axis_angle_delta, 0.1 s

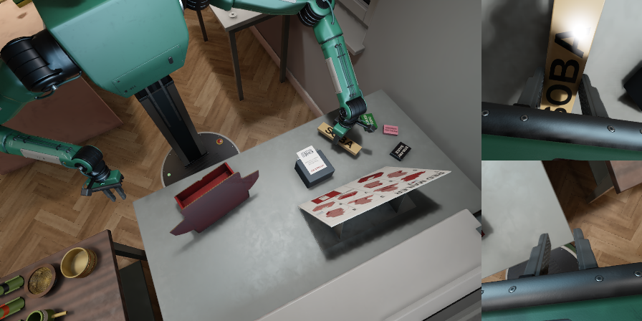R 254 -360 147, 32 -14 -94, -42 -91 0, 31. L 557 537 54, 0 0 -100, 17 -98 0, 44. Base. Camera 839 -72 1049, -41 18 -89, 58 81 -10

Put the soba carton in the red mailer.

right position: 0.0 0.0 0.0
left position: -2.0 -3.6 3.6; rotation: -0.01 0.01 1.00 5.5; gripper: 4.2
base: 0.0 0.0 0.0
